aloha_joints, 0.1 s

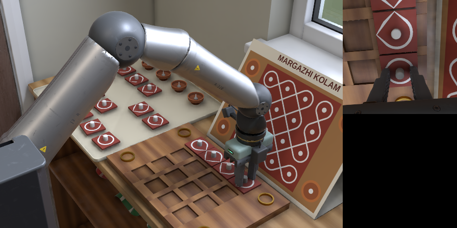R joints 91 42 -9 89 8 50 -102, -29 -574 42, 0 0 -100, 0 -100 0, 31. Torso joints 459. Camera -678 102 851, 68 -48 -56, -58 -82 0
[1.590, 0.725, -0.149, 1.556, 0.135, 0.870, -1.787, 0.28, 0.459]

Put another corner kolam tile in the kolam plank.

[1.585, 0.709, -0.151, 1.553, 0.133, 0.889, -1.781, 0.28, 0.459]
